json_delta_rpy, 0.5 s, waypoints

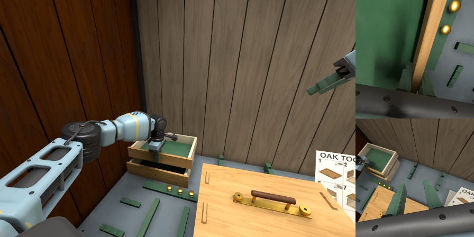R 663 -102 533, 46 51 -72, 75 -67 0, 34. L 589 424 130, -2 0 -100, -97 -23 2, 12. Base. Head 30 23. Camera 129 47 612, 80 46 -39, 50 -87 0

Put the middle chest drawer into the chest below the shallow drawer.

{"right": {"position": {"x": -1.0, "y": -1.2, "z": -0.4}}, "left": {"position": {"x": 1.2, "y": -85.0, "z": 84.4}, "rotation": {"roll": 0.3, "pitch": -1.3, "yaw": 0.6}, "grip": 0.00}, "base": {"forward": -0.2, "left": -0.1, "turn_left": 0.0}}
